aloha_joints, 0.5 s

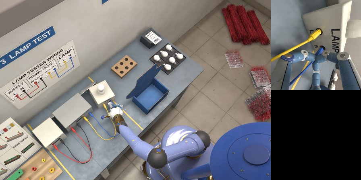R joints -87 61 -54 104 -40 13 149, 572 289 39, 81 -21 -55, 29 -68 67, 1, tips 0 -9 132, 5 3 128, -9 5 132. Torso joints 457. Base. Camera 68 539 1437, 33 -29 -90, -54 -84 7
[-1.518, 1.059, -0.949, 1.822, -0.692, 0.233, 2.595, 0.01, 0.000, -0.009, 0.132, 0.005, 0.003, 0.128, -0.009, 0.005, 0.132, 0.457, 0.000, 0.000, 0.000]

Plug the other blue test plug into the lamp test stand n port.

[-1.471, 1.061, -0.934, 1.781, -0.692, 0.236, 2.571, 0.05, 0.000, 0.007, 0.118, -0.011, -0.007, 0.113, 0.013, -0.008, 0.110, 0.457, 0.000, 0.000, 0.000]
